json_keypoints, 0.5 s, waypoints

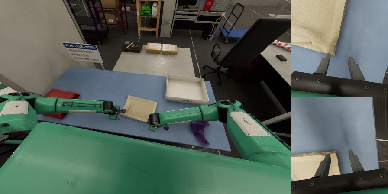R 395 6 42, 19 5 -98, -98 11 -18, 45. L 427 296 44, 19 -8 -98, -98 7 -19, 45. Base. Head 10 55. Camera 126 15 812, 56 10 -82, 17 -98 0
{"right": {"points": [373.2, -0.3, 159.9, 427.2, 2.2, 48.0, 363.7, 9.1, 36.3]}, "left": {"points": [404.3, 306.2, 161.4, 395.0, 298.6, 37.6, 458.9, 294.1, 50.3]}, "base": [0.0, 0.0, 0.000], "head": [0.176, 0.958]}

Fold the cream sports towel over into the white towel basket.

{"right": {"points": [363.6, -8.3, 191.2, 408.5, -4.5, 75.4, 344.2, 2.0, 68.9]}, "left": {"points": [390.6, 322.4, 192.0, 371.2, 315.7, 69.3, 435.9, 310.7, 76.8]}, "base": [0.0, 0.1, 0.000]}
